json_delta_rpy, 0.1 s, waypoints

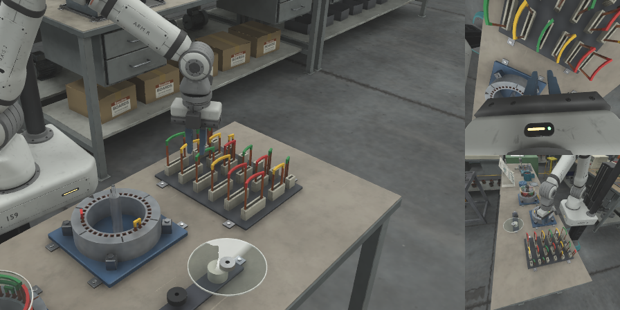R 424 334 1015, -1 -1 -100, 78 62 -1, 19. Camera 1246 -345 1675, -60 59 -54, 68 73 3

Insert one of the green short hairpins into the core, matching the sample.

{"arm": {"position": {"x": 18.7, "y": 78.4, "z": -10.0}, "rotation": {"roll": 0.6, "pitch": -0.4, "yaw": -2.9}}}
